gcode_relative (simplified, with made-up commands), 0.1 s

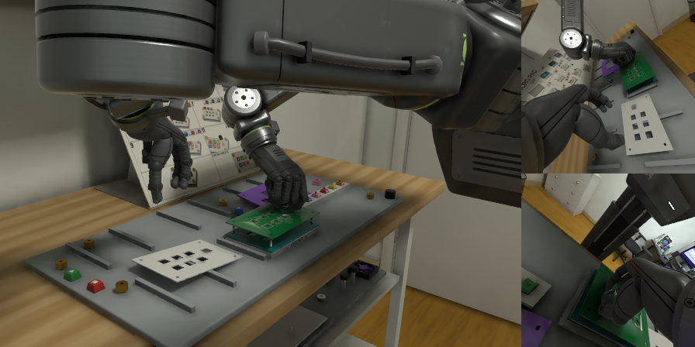R 396 15 49, -6 3 -100, -99 10 7, 2, tips 14 28 91, 16 47 92, 6 37 54, -8 33 49, -17 32 45. L 443 243 138, 0 0 -100, -34 94 0, 49, tips 12 -9 104, 20 -70 105, 5 -70 105, -8 -33 55, -18 -33 50. Base. Camera -41 673 361, 58 -76 -30, -79 -61 3

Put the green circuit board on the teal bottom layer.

T1 G91 G1 X-0.1 Y-0.1 Z-2.4 A0.0 B0.0 C0.0 S0.0
T2 G91 G1 X0.0 Y0.0 Z0.0 A0.0 B0.0 C0.0 S48.6
